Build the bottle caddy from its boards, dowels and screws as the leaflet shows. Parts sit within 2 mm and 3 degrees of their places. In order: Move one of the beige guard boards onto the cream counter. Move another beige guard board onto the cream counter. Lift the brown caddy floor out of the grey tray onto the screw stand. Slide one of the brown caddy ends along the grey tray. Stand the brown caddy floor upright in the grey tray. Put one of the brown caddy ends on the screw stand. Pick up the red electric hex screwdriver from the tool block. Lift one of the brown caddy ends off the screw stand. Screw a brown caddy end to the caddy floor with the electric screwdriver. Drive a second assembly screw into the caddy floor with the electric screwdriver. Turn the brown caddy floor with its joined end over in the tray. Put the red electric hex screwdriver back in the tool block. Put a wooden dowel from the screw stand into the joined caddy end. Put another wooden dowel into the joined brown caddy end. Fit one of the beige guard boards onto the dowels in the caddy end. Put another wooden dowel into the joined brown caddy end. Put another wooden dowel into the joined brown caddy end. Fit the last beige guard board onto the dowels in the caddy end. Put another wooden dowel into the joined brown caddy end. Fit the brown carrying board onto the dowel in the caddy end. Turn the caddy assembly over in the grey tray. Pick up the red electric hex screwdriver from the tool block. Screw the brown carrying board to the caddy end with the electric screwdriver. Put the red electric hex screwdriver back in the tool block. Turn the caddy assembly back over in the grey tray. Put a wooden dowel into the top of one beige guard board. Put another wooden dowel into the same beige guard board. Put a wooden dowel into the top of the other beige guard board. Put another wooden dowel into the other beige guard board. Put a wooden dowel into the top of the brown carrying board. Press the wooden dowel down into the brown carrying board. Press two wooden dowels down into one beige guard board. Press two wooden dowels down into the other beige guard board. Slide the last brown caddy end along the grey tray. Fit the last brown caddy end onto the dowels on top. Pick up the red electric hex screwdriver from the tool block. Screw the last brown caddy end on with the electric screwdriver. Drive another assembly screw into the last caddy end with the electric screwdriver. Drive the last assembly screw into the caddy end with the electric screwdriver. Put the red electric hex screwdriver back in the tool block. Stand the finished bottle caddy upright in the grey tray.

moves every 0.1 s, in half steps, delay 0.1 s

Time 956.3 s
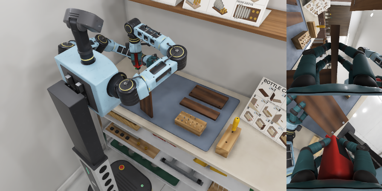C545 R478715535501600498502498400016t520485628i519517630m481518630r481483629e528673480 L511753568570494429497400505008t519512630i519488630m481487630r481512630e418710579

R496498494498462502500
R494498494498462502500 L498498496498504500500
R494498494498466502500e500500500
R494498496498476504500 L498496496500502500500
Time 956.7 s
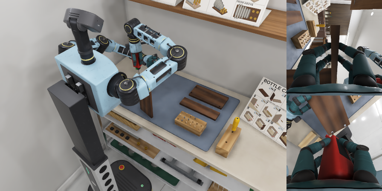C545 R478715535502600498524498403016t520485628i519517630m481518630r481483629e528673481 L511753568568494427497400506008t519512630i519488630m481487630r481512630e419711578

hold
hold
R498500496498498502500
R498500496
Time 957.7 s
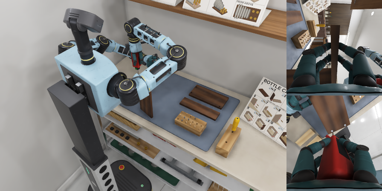C545 R478714535500600497526497404016t520485628i519517630m481518630r481483629e528673481 L511753568568494427497400505008t519512630i519488630m481487630r481512630e419711577

R500494502498578500500 L496496496
R502496502498582500500e502490494
R502496502498584500500
R502496500498584500500
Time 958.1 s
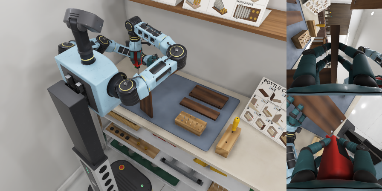C545 R478713536498600496484496401016t520485628i519517630m481518630r481483629e528671480 L511753568568494427497400505008t519512630i519488630m481487630r481512630e419711577

R502498500498584500500
R502498500498582500500e502492494
R502498500498572500500
R502500500500560500500
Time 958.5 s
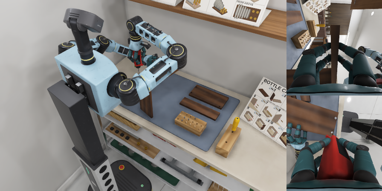C545 R479713536496600496439494421016t520485628i519517630m481518630r481483629e528670479 L511753568568494427497400505008t519512630i519488630m481487630r481512630e419711577

R500500500500538502500
hold
hold
hold
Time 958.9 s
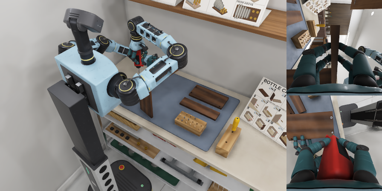C545 R479713537495600497420494440016t520485628i519517630m481518630r481483629e529669479 L511753568568494427497400505008t519512630i519488630m481487630r481512630e419711577

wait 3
R496498496
hold
hold
R498496498
R498496498
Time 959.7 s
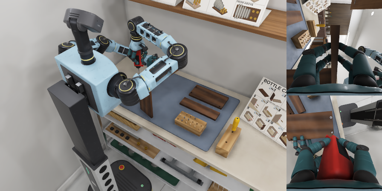C545 R479713537494600497420493441016t520485628i519517630m481518630r481483629e529669479 L511753568568494427497400505008t519512630i519488630m481487630r481512630e419711577

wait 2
R498500498500500498500
R498502498500500496500
R498504500
R498506500
R498506498
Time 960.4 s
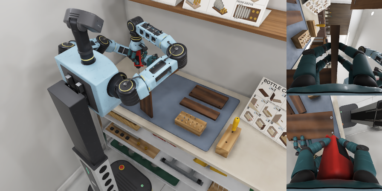C545 R479714537496600497420495440016t520485628i519517630m481518630r481483629e528669479 L511753568568494427497400505008t519512630i519488630m481487630r481512630e419711577

R498506496
R500506496
R500506496 Lr500456461
R498508498e500500500
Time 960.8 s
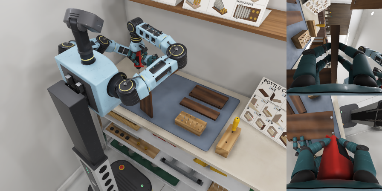C545 R479715537496600497420495441015t520485628i519517630m481518630r481483629e528670479 L511753568568494427497400505008t519512630i519488630m481487630r481512630e419711577

R498510498
R500514500
R500516498500500500500m500455466r500544466
hold
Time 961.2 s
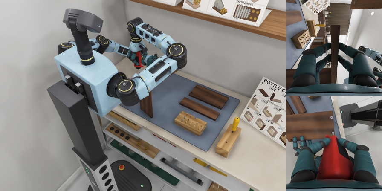C545 R479716537496600497420495441015t520485628i519517630m481518630r481483629e528669479 L511753568568494427497400505008t519512630i519488630m481487630r481512630e419711577

hold
hold
hold
hold
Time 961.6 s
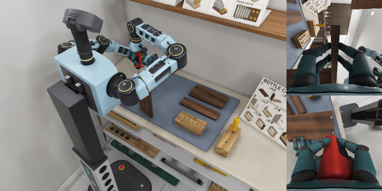C545 R479716537496600497419495441015t520485628i519517630m481518630r481483629e528669479 L511753568568494427497400505008t519512630i519488630m481487630r481512630e420711577

hold
hold
hold
hold
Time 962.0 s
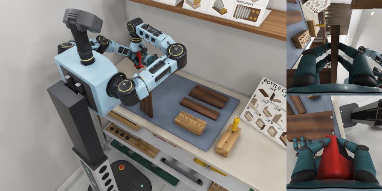C545 R479716537496600497419495442015t520485628i519517630m481518630r481483629e528670479 L511753568568494427497400505008t519512630i519488630m481487630r481512630e420711577

hold
hold
hold
hold
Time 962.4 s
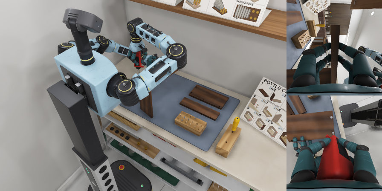C545 R479716537496600497419495442015t520485628i519517630m481518630r481483629e528670479 L511753568568494427497400505008t519512630i519488630m481487630r481512630e420711577

hold
hold
hold
hold
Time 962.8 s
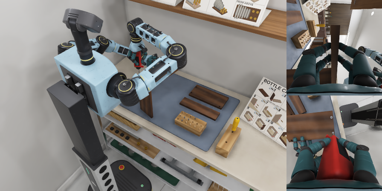C545 R479716537496600497419495442015t520485628i519517630m481518630r481483629e528670479 L511753568568494427497400505008t519512630i519488630m481487630r481512630e419711577

R500516498
hold
R500518498
hold
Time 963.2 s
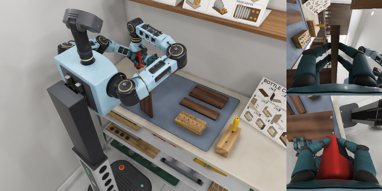C545 R479716537496600497419495442015t520485628i519517630m481518630r481483629e528670479 L511753568568494427497400505008t519512630i519488630m481487630r481512630e419711577

hold
R500518498
hold
R500518498
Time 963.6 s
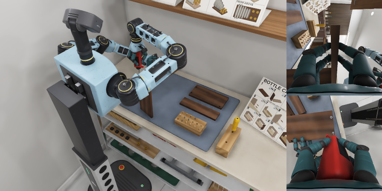C545 R479716537496600497419495442015t521486628i519517630m481518630r481483629e528670479 L511753568568494427497400505008t519512630i519488630m481487630r481512630e419711577

hold
R500520498
hold
hold
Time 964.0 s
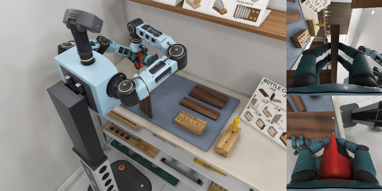C545 R479716537495600498421495438016t520485628i519517629m481519630r481483629e528670479 L511753567567494426497400505008t519512630i519488630m481487630r481512630e420711577

R500518500
hold
hold
hold
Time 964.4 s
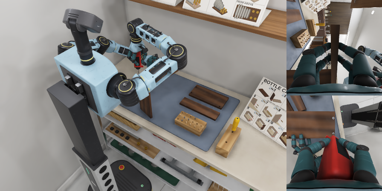C545 R479716537495600498422495438016t520485628i519517629m481519630r481483629e528670479 L511753567567494426497400505008t519512630i519488630m481487630r481512630e420711576

R502518500498494498500
R502518500498480498500
R500518500498470498500
R500518500498466498500
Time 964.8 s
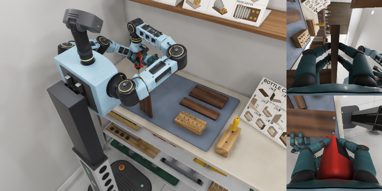C545 R479716537496600497428495431016t520485628i519517629m481518630r481483629e528670479 L511753567567494426497400505008t519512630i519488630m481487630r481512630e420711577

R498518500498462498500
R498518500498460500500
R498518500500458500500
R500518500500456500500
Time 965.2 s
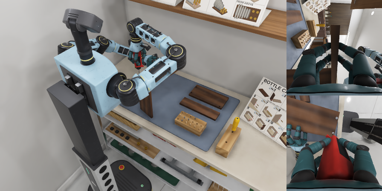C545 R479716537497600495444494417015t521486627i519517630m481518629r481483629e528671480 L511753568568494427497400505008t519512630i519488630m481487630r481512630e420711577

R500518500500454500500e498510506
R500518498500452500500e498504504 L502498494498504500500
R500518498500450500500
R500518498500450500500 L502498494
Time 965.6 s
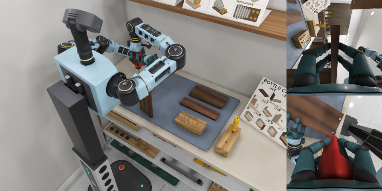C545 R479716538498600495464494407015t521486627i519517630m481517629r481483629e527672481 L511753568568494427497400506008t519512630i519488630m481487630r481512630e420711577

R500518498500450500500 L504498494500504500500
R500518498500450500500 Li500544460m500544464r500456460
R500518498500450502500 L504498492
R500518498500450502500 L504498490498504500500
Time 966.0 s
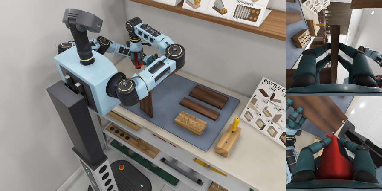C545 R479716538500600494490494401015t521486627i519517630m481517629r481483629e527672482 L511753568567494426497400505008t519512630i519488630m481487630r481512630e421712576

R500518496500450500500
R500518496500452500500
R500518496500464500500 L504498490500504500500
hold
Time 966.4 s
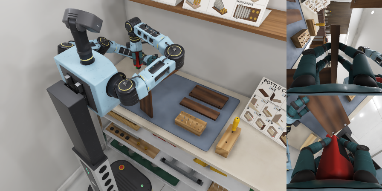C545 R479716538501600494515494401015t521486627i519517630m481517629r481483629e526673483 L511753568567494426497400506008t519512630i519488630m481487630r481512630e421712575

hold
Li500545459m500545463r500455459
hold
hold
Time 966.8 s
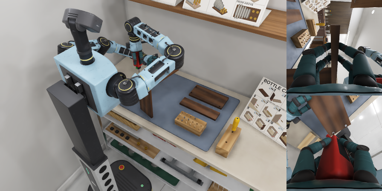C545 R479716538501600494519493402015t521486627i519517629m481517629r481483629e526673483 L511753568567494426497400505008t519512630i519488630m481487630r481512630e422712575

L504498490500506500500
hold
L504498488498508500500
L504498488498508500500
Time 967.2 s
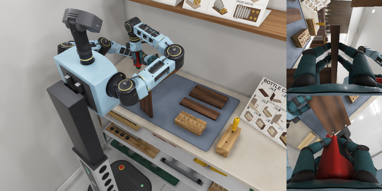C545 R479716538502600494519493402015t521486627i519517629m481517629r481483629e526673483 L511753568566494425497400505008t519512630i519488630m481487630r481512630e423713574

L504498488500510500500
L504496486
L504496486500508500500m500545462r500455457
hold
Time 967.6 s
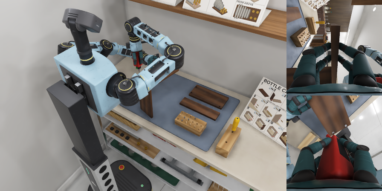C545 R479716538502600494519494402015t521486627i519517629m481517629r481483629e526673483 L512753568564494423497400505008t519512630i519488630m481487630r481512630e426715571

hold
hold
hold
R502512496500500502500 L496498492500498500500
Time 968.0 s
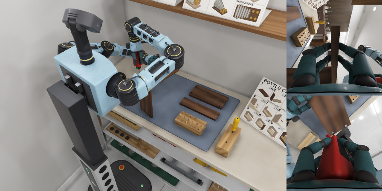C545 R479716538502600494519494402015t521486627i519517629m481517629r481483629e526673483 L512754568563494423497400506008t519512630i519488630m481488630r481512630e427716569

R500506496500508502500 L494496494500494500500
R500500496500512502500 L490496496500492500500
R498494496500514500500 L490496496500494500500
R498494496500510500500 L490496498500496498500
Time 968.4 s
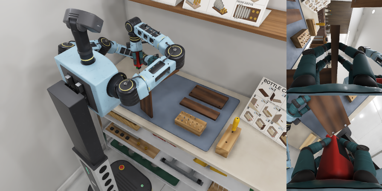C545 R479716538501600494513494401015t521486628i519517629m481518630r481483629e526673483 L512753568567494426497400505008t519513630i519488630m481488630r481512630e423713574

R496492496
R496482496500502500500e498490500
R500474492500506500500e500484496
R508476486500524500500e508482484
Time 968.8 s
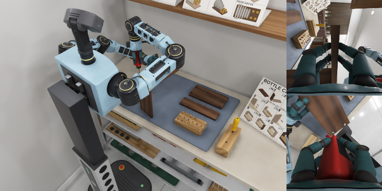C545 R479714538501600494509494401015t521486628i519517629m481518630r481483629e526673483 L511753568568494427497400505008t519513630i519488630m481488630r481512630e420711577

R516482476500542500500 L496498494498500500500
R522490470500556500500
R526494466500564500500
R526498464500568500500 L498498496
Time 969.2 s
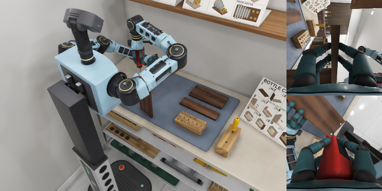C545 R482712535499600494485494401015t521486628i519517629m481518630r481483629e528670479 L511753568568494427497400506008t519513630i519488630m481488630r481512630e420711577

R526498464500568500500
R526498464500568500500
R524498464500566500500e524496452
R524498466500564500500e520494454
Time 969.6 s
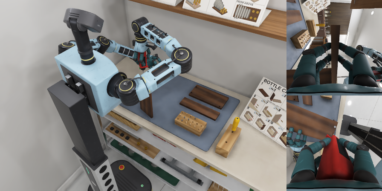C545 R487712529497600495447494415015t521486628i519517629m481518630r481483629e533670472 L511753568568494427497400506008t519513630i519488630m481488630r481512630e420711577

R522498468500560500500e518494456
R516502476500546500500
R510508482500532500500
Ri500456466r500544467
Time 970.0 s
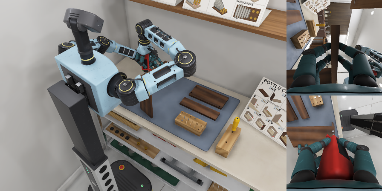C545 R491712524495600497422494437015t521486628i519517629m481518630r481483629e536669464 L511753568568494427497400506008t519513630i519488630m481488630r481512630e420711577

R500504494
R498500496498502500500
hold
hold
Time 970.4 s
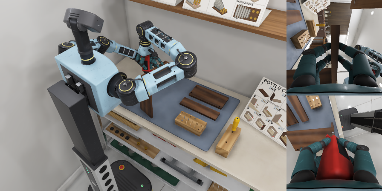C545 R491713524495600497419494441015t521486628i519517629m481518630r481483629e537670463 L511753568568494427497400506008t519513630i519488630m481488630r481512630e420711576

hold
R498496498
hold
hold
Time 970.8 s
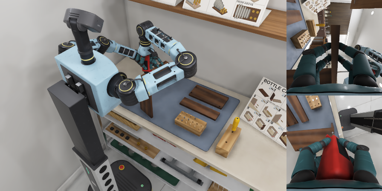C545 R491713523495600496419494441015t521486628i519517629m481518630r481483629e537670463 L511753568568494427497400506008t519513630i519488630m481488630r481512630e420711576

hold
hold
hold
hold
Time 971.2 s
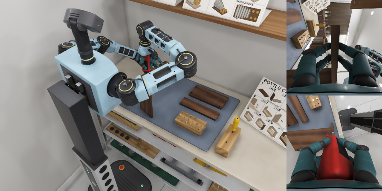C545 R491713524495600496419494441015t521486628i519517629m481518630r481483629e537670463 L511753568568494427497400506008t519513630i519488630m481488630r481512630e420711576

hold
hold
hold
hold
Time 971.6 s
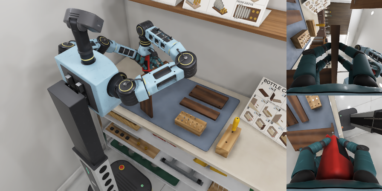C545 R491713524495600496419494441015t521486628i519517629m481518630r481483629e537670463 L511753568568494427497400506008t519513630i519488630m481488630r481512630e420711576

hold
hold
hold
hold
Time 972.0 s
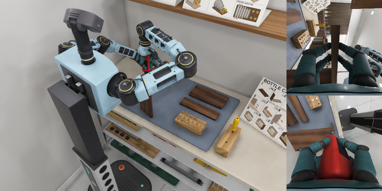C545 R491713524495600496419494441015t521486628i519517629m481518630r481483629e537670463 L511753568568494427497400506008t519513630i519488630m481488630r481512630e420711576

hold
hold
hold
hold
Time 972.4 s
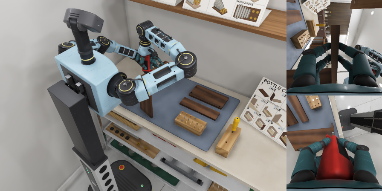C545 R491713524495600496419494441015t521486628i519517629m481518630r481483629e537670463 L511753568568494427497400506008t519513630i519488630m481488630r481512630e420711576

hold
hold
hold
R496500498502500498500
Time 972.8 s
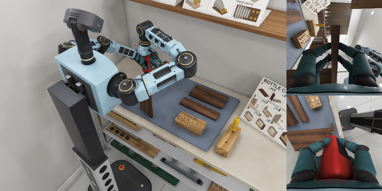C545 R491713524495600496419494441015t521486628i519517629m481518630r481483629e537670463 L511753568568494427497400506008t519513630i519488630m481488630r481512630e420711576

R494504498
R494506498502500498500
R494508496
R496508496 Lt499469481r500455456
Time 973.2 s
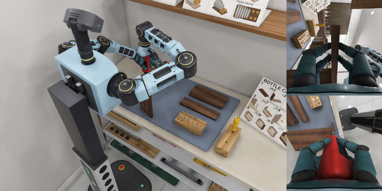C545 R491714524496600497419495441015t521486628i519517629m481518630r481483629e537670463 L511753568568494427497400506008t519513630i519488630m481488630r481512630e420711576

R496508496
R498508498
R498510498
R498514498
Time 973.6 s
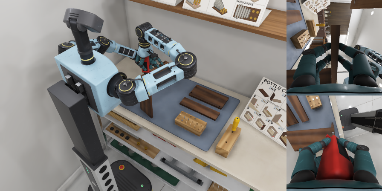C545 R490715523496600497419495441015t521486628i519517629m481518630r481483629e537671463 L511753568568494427497400506008t518513630i519488630m481488630r481512630e420711576

R498514498
R500516500
R500520500
hold
